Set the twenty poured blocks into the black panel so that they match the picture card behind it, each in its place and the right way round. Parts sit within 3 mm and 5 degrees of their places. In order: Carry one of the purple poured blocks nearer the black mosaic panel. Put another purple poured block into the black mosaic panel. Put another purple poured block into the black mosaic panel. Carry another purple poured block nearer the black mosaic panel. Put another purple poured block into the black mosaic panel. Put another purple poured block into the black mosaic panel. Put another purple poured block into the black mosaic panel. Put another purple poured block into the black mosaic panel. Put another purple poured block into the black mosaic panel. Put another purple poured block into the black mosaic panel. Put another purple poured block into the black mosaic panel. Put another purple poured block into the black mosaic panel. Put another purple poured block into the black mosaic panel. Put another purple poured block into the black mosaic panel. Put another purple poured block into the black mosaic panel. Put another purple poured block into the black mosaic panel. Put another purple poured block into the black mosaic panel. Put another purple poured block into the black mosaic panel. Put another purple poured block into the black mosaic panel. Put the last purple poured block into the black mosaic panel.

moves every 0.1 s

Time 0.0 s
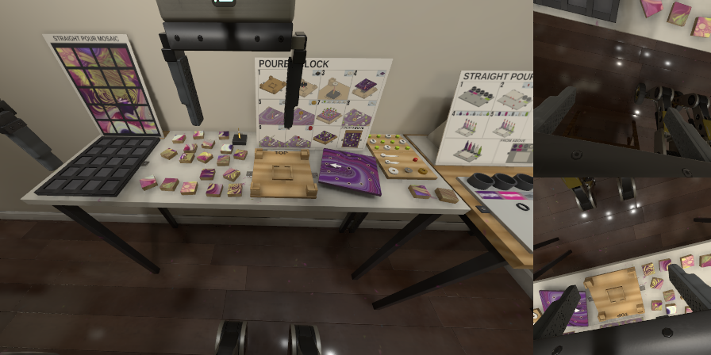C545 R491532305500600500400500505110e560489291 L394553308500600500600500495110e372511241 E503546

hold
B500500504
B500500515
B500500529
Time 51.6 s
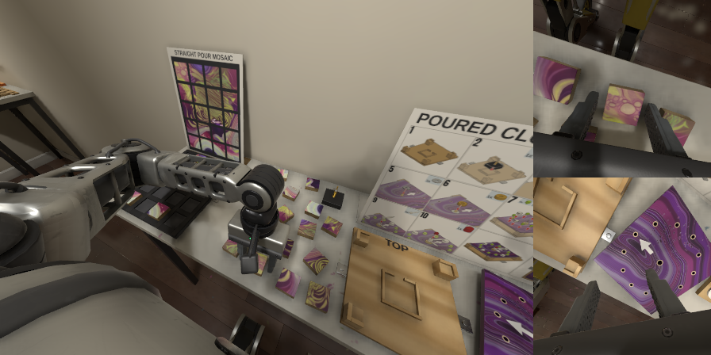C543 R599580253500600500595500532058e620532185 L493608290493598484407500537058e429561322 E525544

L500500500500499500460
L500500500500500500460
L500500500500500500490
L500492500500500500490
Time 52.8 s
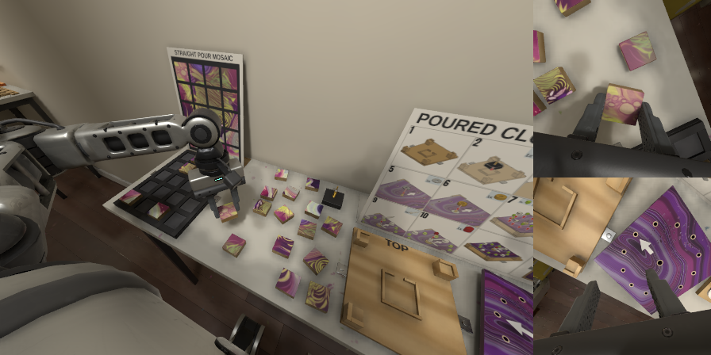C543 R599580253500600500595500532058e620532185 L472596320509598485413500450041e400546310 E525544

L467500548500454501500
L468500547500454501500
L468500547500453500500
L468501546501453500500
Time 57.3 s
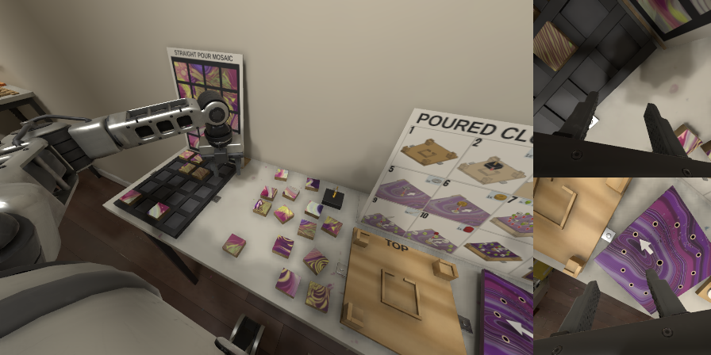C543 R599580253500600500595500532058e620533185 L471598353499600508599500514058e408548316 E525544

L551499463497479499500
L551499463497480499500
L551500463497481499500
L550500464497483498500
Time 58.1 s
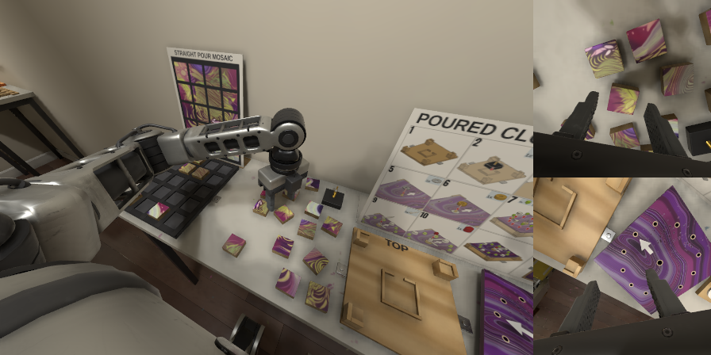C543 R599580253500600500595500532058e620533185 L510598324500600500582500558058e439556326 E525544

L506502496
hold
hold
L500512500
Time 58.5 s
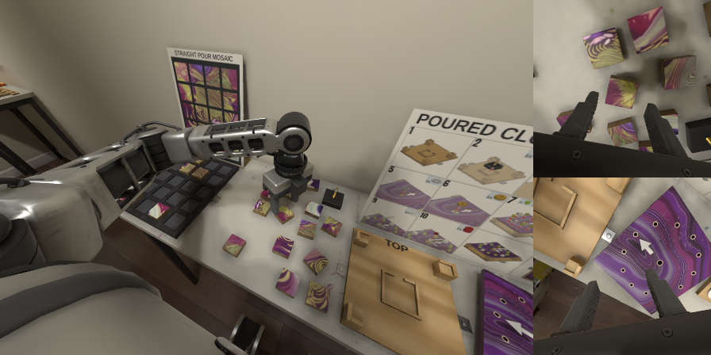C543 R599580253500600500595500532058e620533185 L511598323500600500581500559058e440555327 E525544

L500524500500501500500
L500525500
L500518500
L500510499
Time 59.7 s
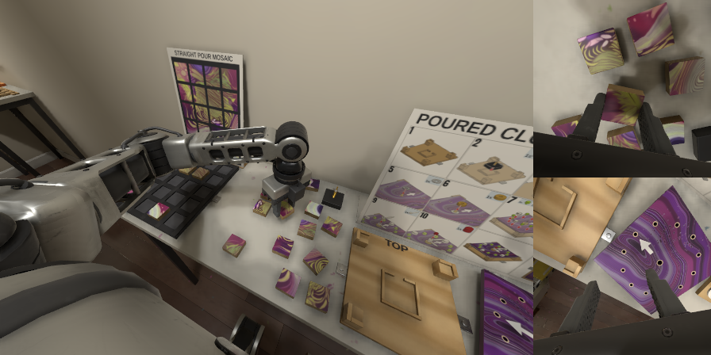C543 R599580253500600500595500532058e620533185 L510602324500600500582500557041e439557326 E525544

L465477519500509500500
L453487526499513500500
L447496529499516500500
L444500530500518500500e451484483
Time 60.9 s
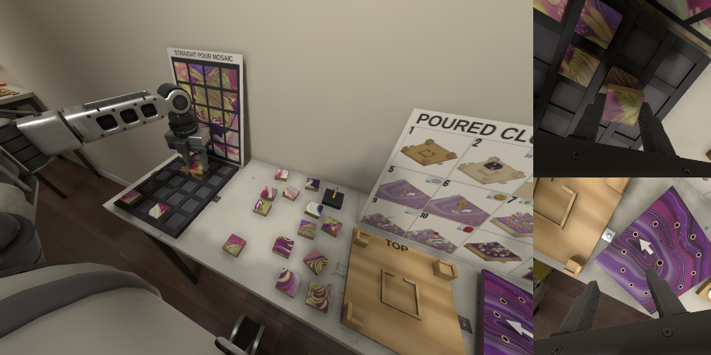C543 R599580253500600500595500532058e620533185 L441597362501600499598499480041e396541307 E525544

L445501531500518501500
L447502529501516500500
L452504526501514500500
L466510519501510501500
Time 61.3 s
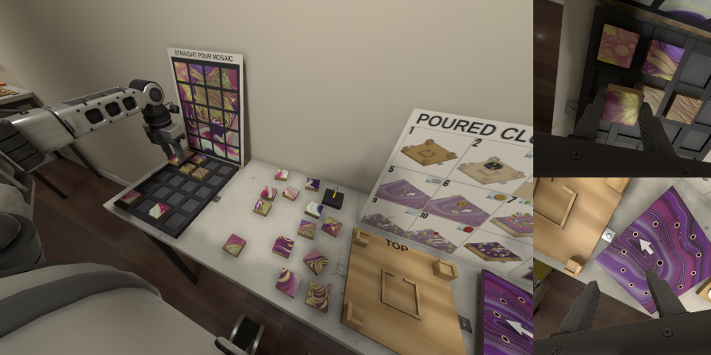C543 R599580253500600500595500532058e620533185 L420598374501600500591499459041e395541306 E525544

L482515511500506501500
L493511504
hold
L501500500
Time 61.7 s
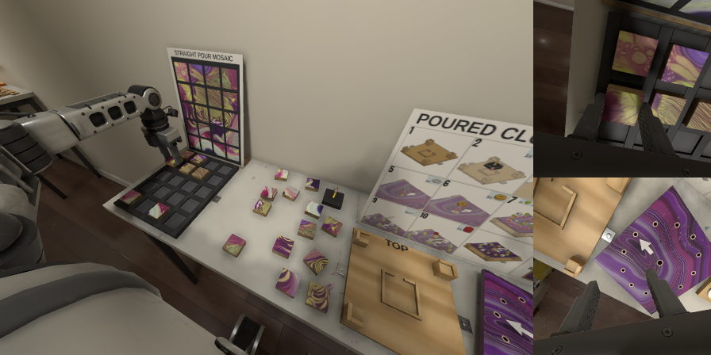C543 R599580253500600500595500532058e620533185 L416602376500600499590500456041e396542307 E525544

hold
hold
L501504500
L501507501
L501508501
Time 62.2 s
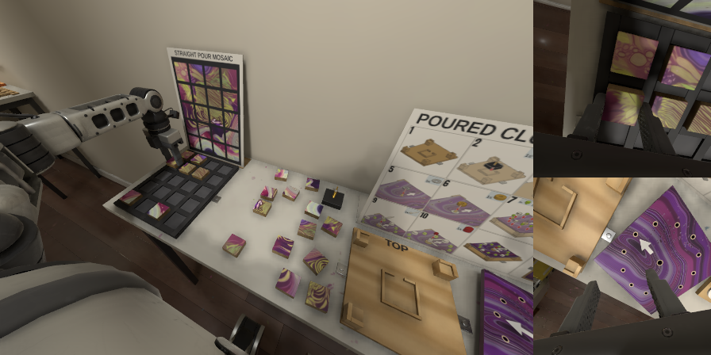C543 R599580253500600500595500532058e620533185 L417604376500600499590499456041e396543307 E525544

L500507500
L500506499e499497499
L500506500
L500505500500500500500
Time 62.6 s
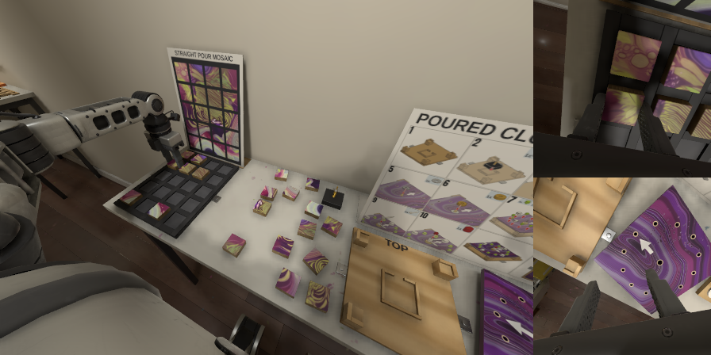C543 R599580253500600500595500532058e620533185 L417606376500600500590500456041e396542308 E525544

hold
hold
L500501500500500500510
L500501500500500500508
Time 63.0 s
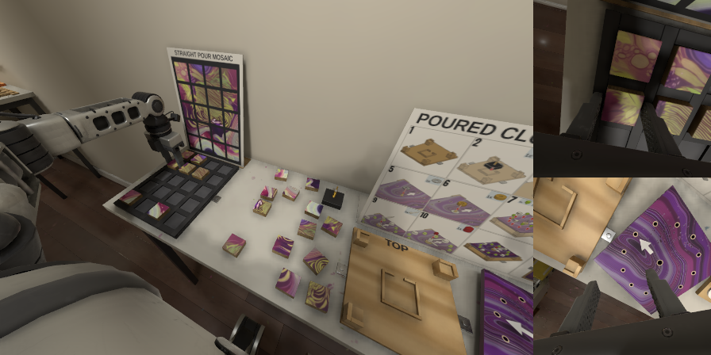C543 R599580253500600500595500532058e620533185 L417606376500600500590500456051e396542307 E525544

hold
hold
L500498500
L501486500
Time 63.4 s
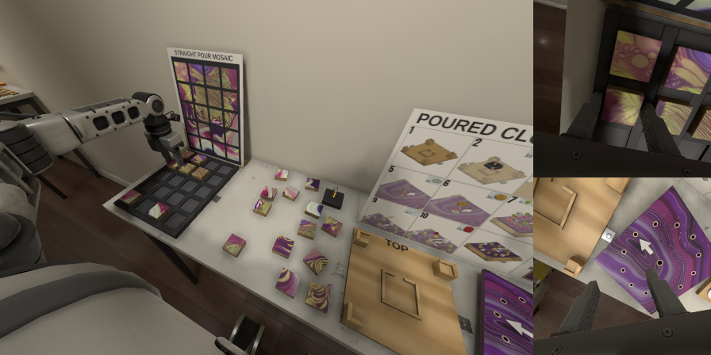C543 R599580253500600500595500532058e620532185 L417605376500600500590500456049e396542307 E525544

L505475497
L524479486
L545490474
L556497467
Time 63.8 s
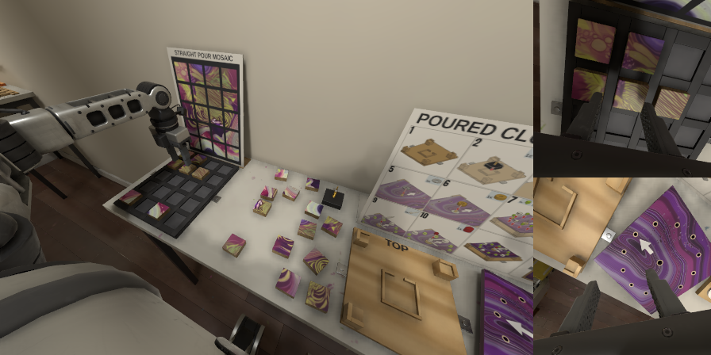C543 R599580253500600500595500532058e620533185 L430598368500600500590500456049e394540306 E525544

L559500466499500500509
L560500466
L560500465
L559500465e516505515
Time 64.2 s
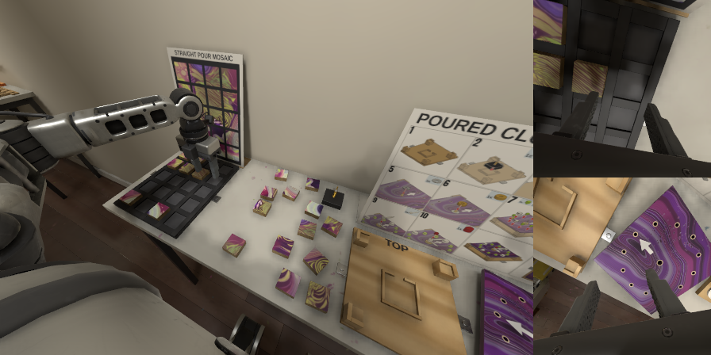C543 R599580253500600500595500532058e620532185 L455598353500600500590500456058e397543309 E525544

L559500466e522506519
L560499466e528512521
L559499465e534514522
L557499466500499500500
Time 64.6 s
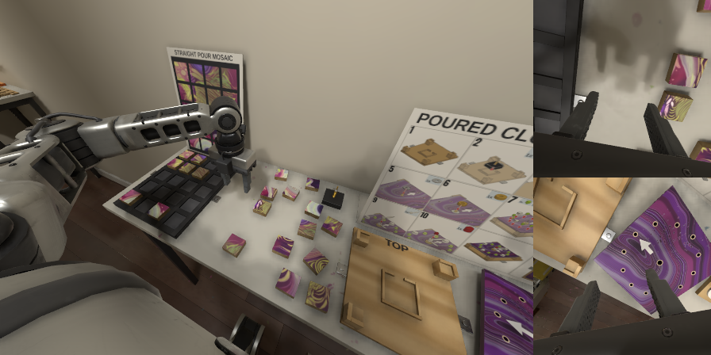C543 R599580253500600500595500532058e620533185 L481597338500600500590500456058e409547317 E525544

L553500470
L540502477
L525503485
L512502493
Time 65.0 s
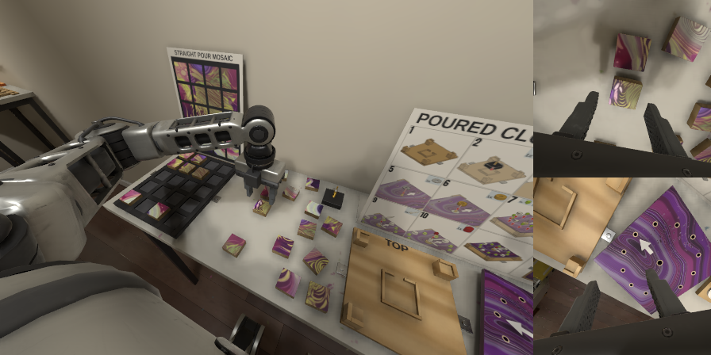C543 R599580253500600500595500532058e620533185 L496598329500600500590500457058e424551324 E525544

L504501498
hold
hold
L499513500500501500500
L499524500
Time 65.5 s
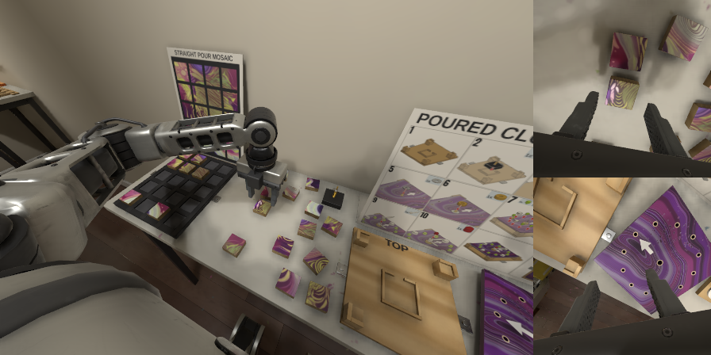C543 R599580253500600500595500532058e620533185 L496600329500600500590500457058e425552324 E525544

L500525499
L500518500
L500510500
L500503500500500499460
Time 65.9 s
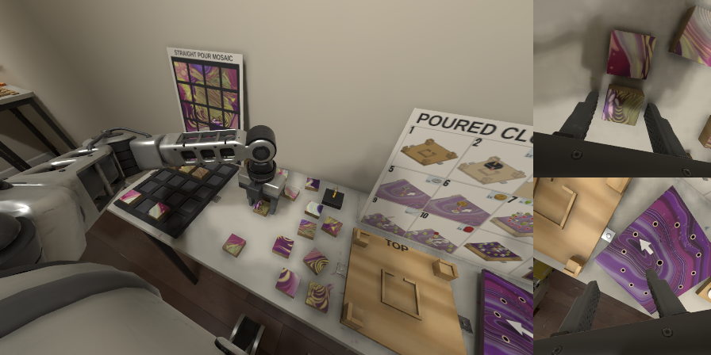C543 R599580253500600500595500532058e620533185 L496608329500600500590500456058e424556322 E525544

L500500500500500499460
L500500500500500500460
hold
L500498500
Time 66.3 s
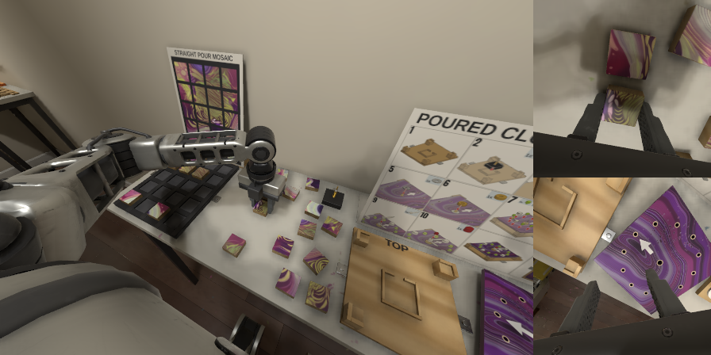C543 R599580253500600500595500532058e620533185 L496609329500600500590500456041e424556322 E525544

L500487500
L497475501500498500500
L481472507500487500500e483484498
L463476513500474500500e467482490
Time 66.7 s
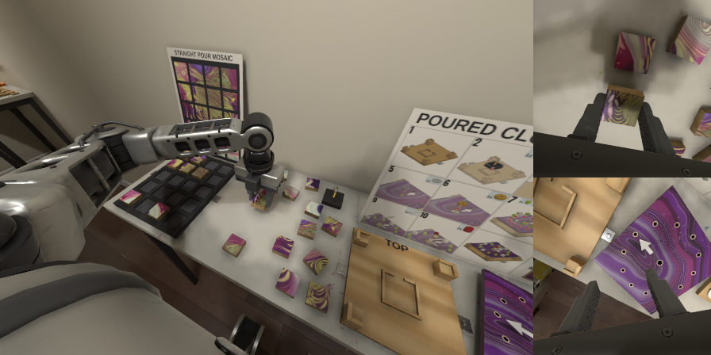C543 R599580253500600500595500532058e620533185 L493600330500600500593500463041e421552322 E525544

L450486517500464500500e456485481
L445496518499459500500e457487476
L445501519499456500500e460486474
L447501519500456500500
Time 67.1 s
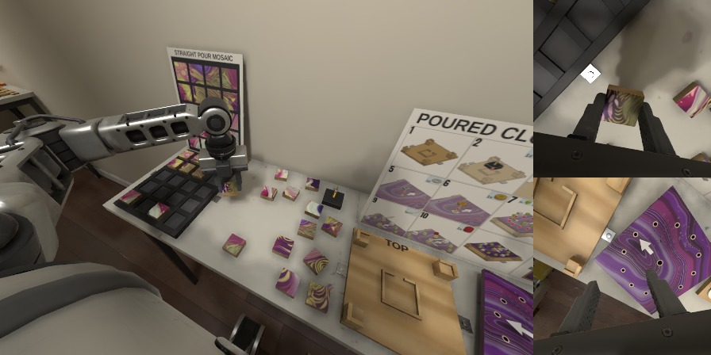C543 R599580253500600500595500532058e620533185 L470597338501600499598500522041e403545313 E525544

L447500519500456501500
L446500519500457501500
L446501519500460500500
L449504518500465500500
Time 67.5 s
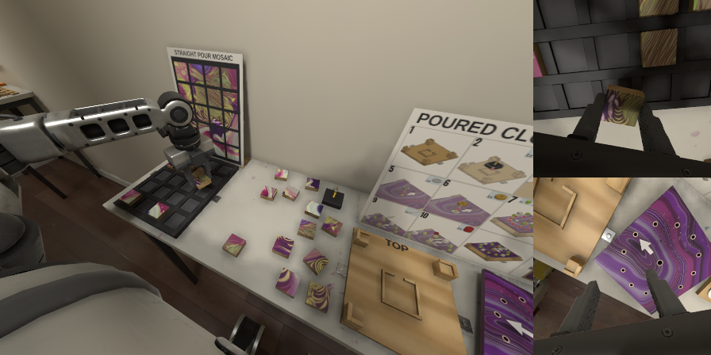C543 R599580253500600500595500532058e620533185 L447597346501600499565500576041e391539302 E525544

L463510513501475501500
L480514507501486501500
L492510503
L498504500500499500500
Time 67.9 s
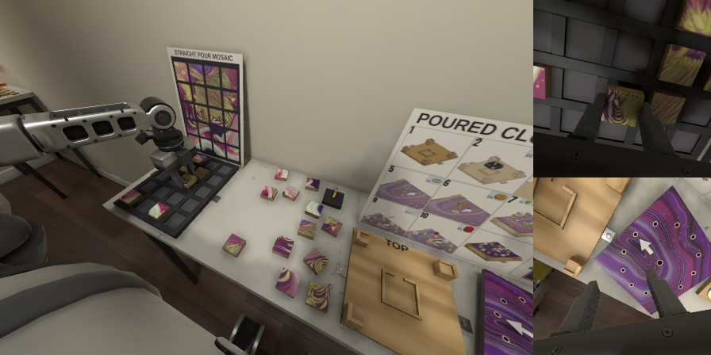C543 R599580253500600500595500532058e620532185 L436601350500600500544500590041e388537298 E525544

hold
hold
L500504500
L500508501
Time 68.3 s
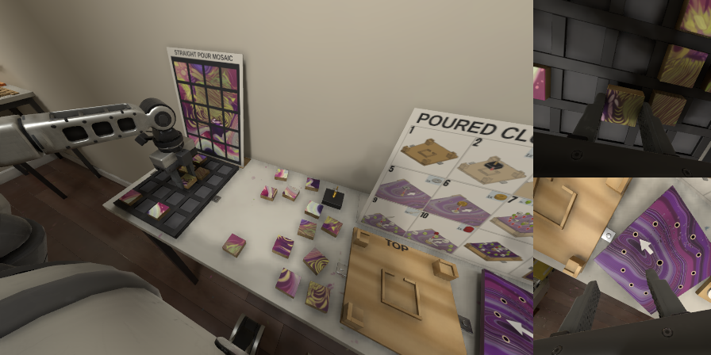C543 R599580253500600500595500532058e620533185 L436602350500600500544500590041e388537298 E525544

L500509501
L500507500
L500506500
L501505500
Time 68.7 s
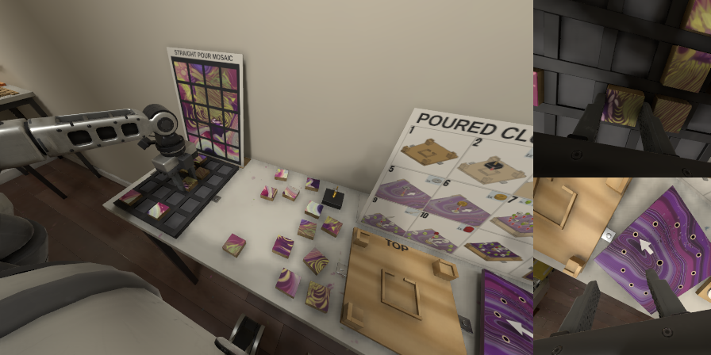C543 R599580253500600500595500532058e620533185 L436605350500600500544500590041e388538298 E525544

L500503500
L500501500
hold
hold
L500501500500500500510
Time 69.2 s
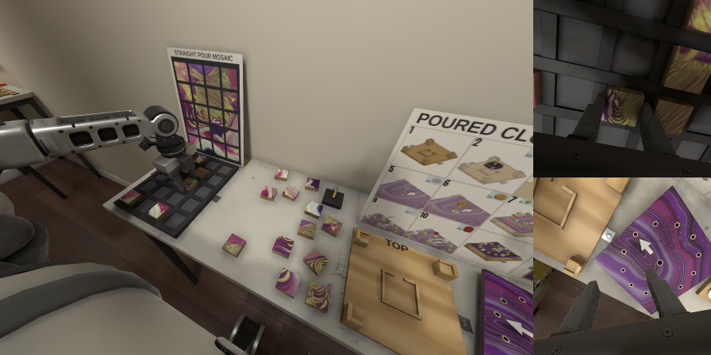C543 R599580253500600500595500532058e620533185 L436606350500600500544500590041e388538298 E525544

L500501500500500500508
hold
hold
L500494500
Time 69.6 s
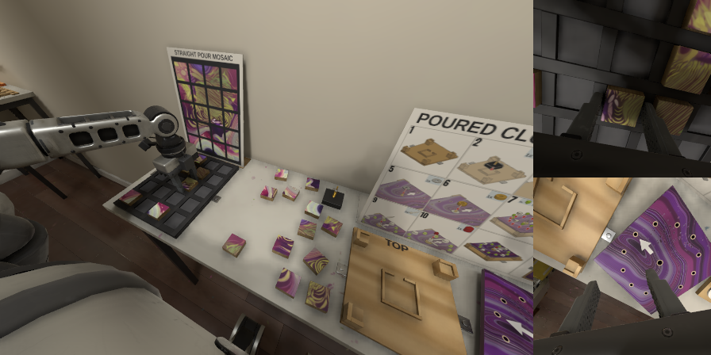C543 R599580253500600500595500532058e620533185 L436606350500600500544500590049e388538298 E525544

L500482500
L513477499
L534483497500501500500
L552492496
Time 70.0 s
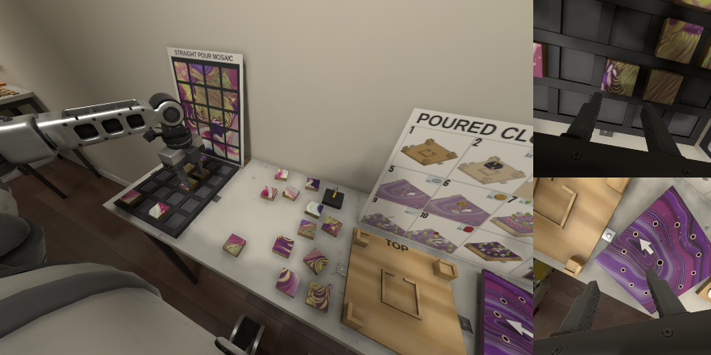C543 R599580253500600500595500532058e620533185 L446598350500600500545500589049e390539301 E525544

L560497496500502500500e531518532
L563499495500503500509e536516533
L563500495500503500500
L562500495500503500500
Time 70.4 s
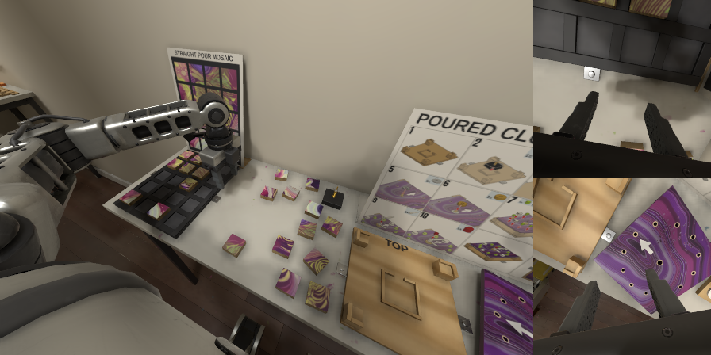C543 R599580253500600500595500532058e620533185 L473598347500600500548500588058e405547315 E525544

L562499495500503500500
L562499495
L562499494500502499500e553506520
L560499495500503499500
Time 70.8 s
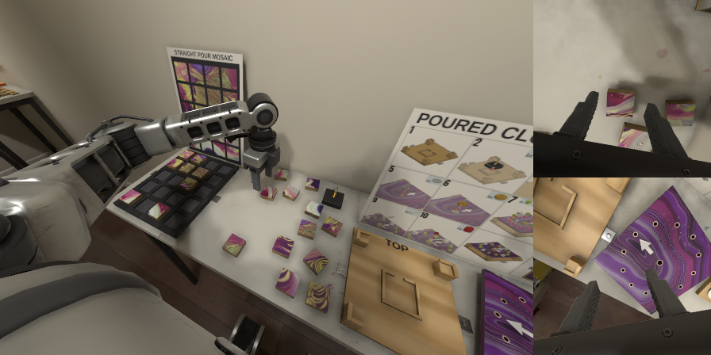C543 R599580253500600500595500532058e620533185 L496598345500600500551500586058e428551325 E525544

L558499495
L548501496500502500500
L533503497
L518503499
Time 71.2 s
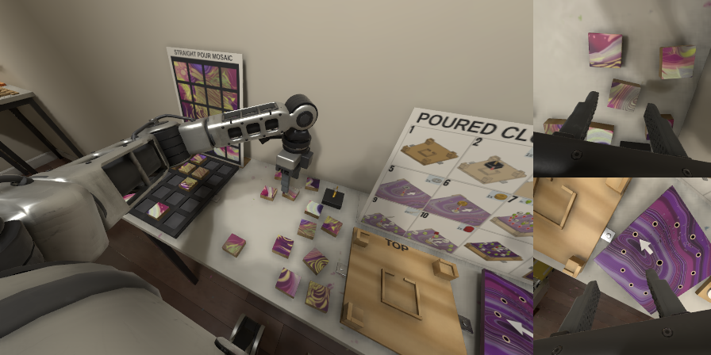C543 R599580253500600500595500532058e620532185 L518598343499600499553501585058e447552328 E525544

hold
L501500500
hold
hold
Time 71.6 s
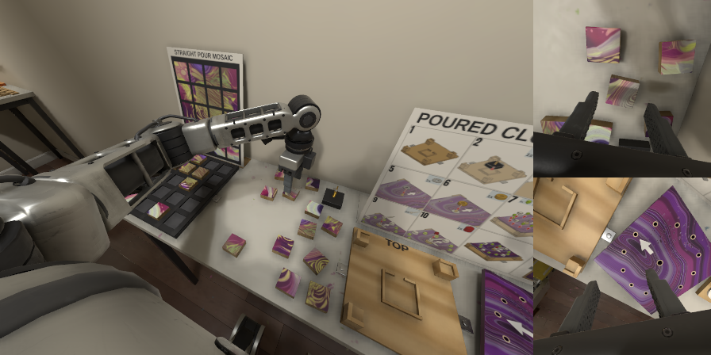C543 R599580253500600500595500532058e620532185 L519598343500600499553500585058e449553328 E525544

L500513500
L500524500
L499525500
L500518500
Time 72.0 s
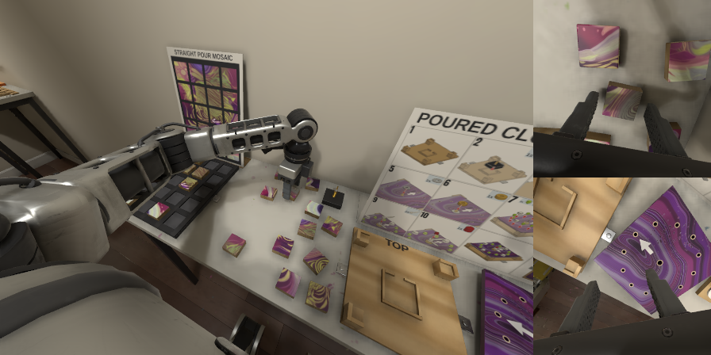C543 R599580253500600500595500532058e620532185 L518606343500600499553501585058e448556327 E525544

L500510499
L500504500500500500460
L500501500500500500460
L500500500500500500460
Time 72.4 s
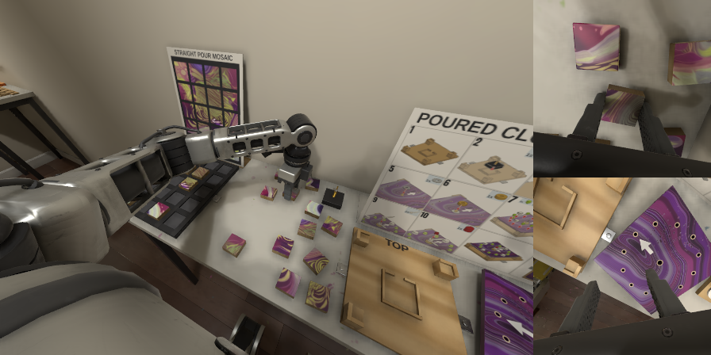C543 R599580253500600500595500532058e620532185 L519608343500600499553501585041e449557326 E525544

L500499500500500500490
L500497500500500500490
L500488500500500500490
L497477500500502500500e496487504
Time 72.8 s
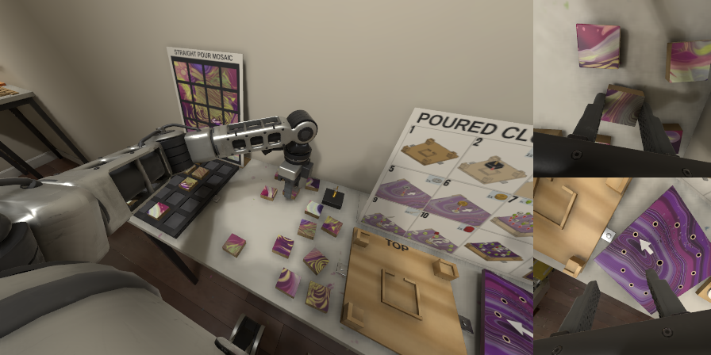C543 R599580253500600500595500532058e620532185 L519605343500600499554500584041e449557327 E525544

L482472497500509500500
L464475494500517500500
L450486492500525500500
L443495491500531500500
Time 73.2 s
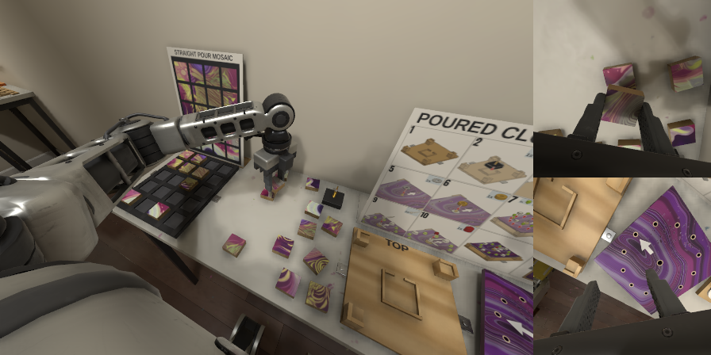C543 R599580253500600500595500532058e620532185 L502596340500600500576499565041e435551327 E525544

L440500490499535500500
L439501490499537501500
L439501489500538501500
L439501489500538500500
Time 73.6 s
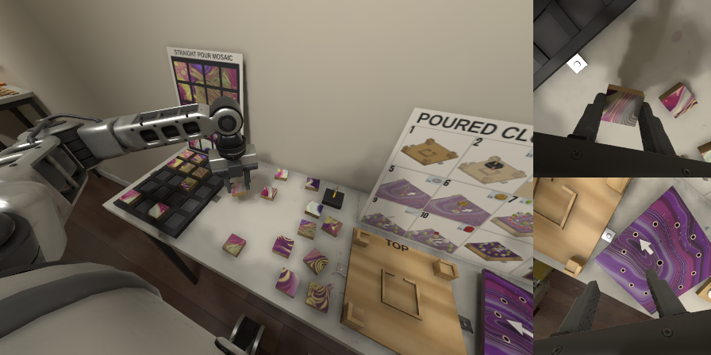C543 R599580253500600500595500532058e620532185 L476596336501600501599499516041e410547317 E525544

L439501489499537500500
L440501490499535501500
L444501491500530501500
L449504492500525500500
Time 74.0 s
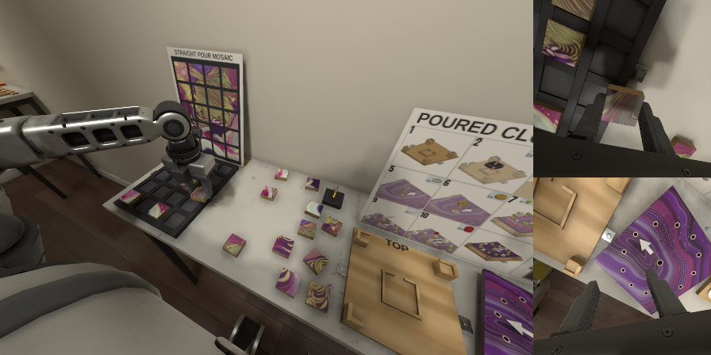C543 R599580253500600500595500532058e620532185 L451597332500600500595500469041e389538300 E525544

L464510494500517500500
L481514497500510500500
L493510499500505501500
L497504500
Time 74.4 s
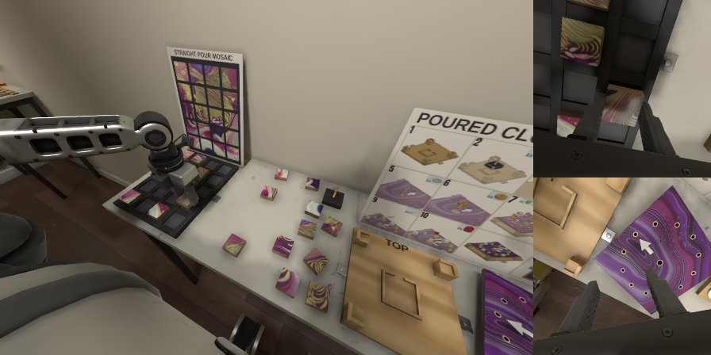C543 R599580253500600500595500532058e620532185 L443601331500600500590500456041e384533292 E525544

hold
hold
L501504500500499500500
L501508500
L500508500
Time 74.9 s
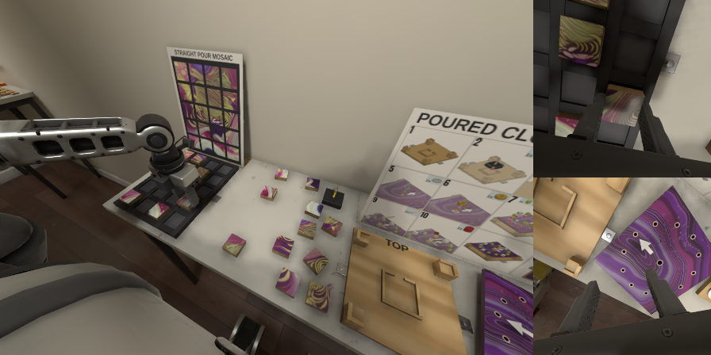C543 R599580253500600500595500532058e620532185 L443603331500600500590500456041e384533292 E525544

L500507500
L500506500
L500505500
L500503500
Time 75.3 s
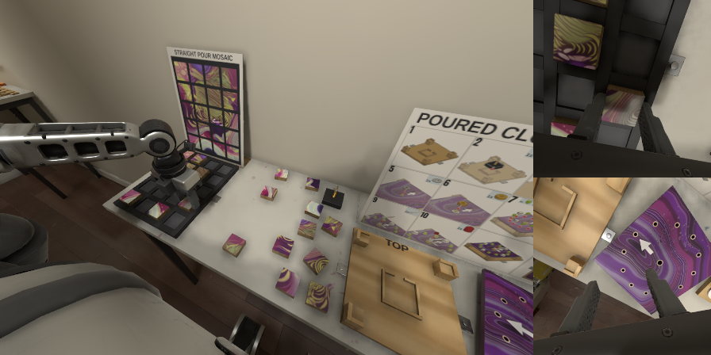C543 R599580253500600500595500532058e620532185 L443606331500600500590500456041e384534292 E525544

hold
hold
L500501500500500500510
L500501500500500500508
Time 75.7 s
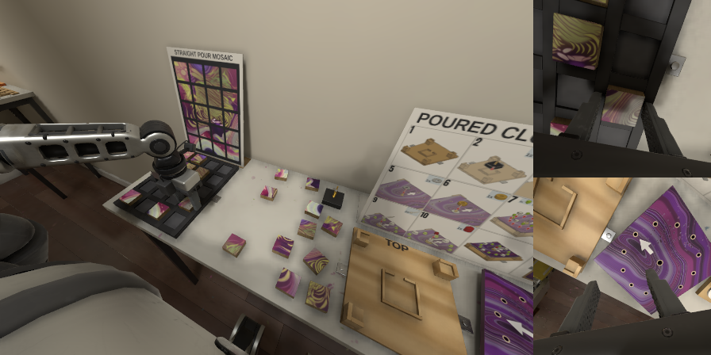C543 R599580253500600500595500532058e620533185 L443606331500600500590500456051e384534293 E525544

hold
hold
L500494500
L500483500
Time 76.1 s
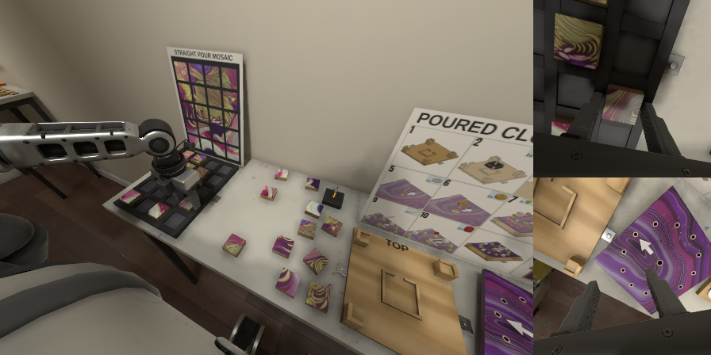C543 R599580253500600500595500532058e620532185 L443604331500600500590500456049e384534292 E525544

L512478502500506500500
L532483507500519500500
L547491511500531500500e526520538
L551497512500538500500
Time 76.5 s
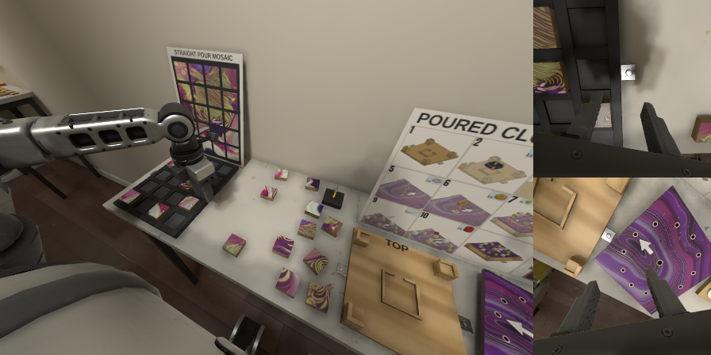C543 R599580253500600500595500532058e620533185 L458598334500600500571500429049e390539301 E525544

L551498511500541500509
L549499510500542500500
L548500510500542500500
L548500510500542500500
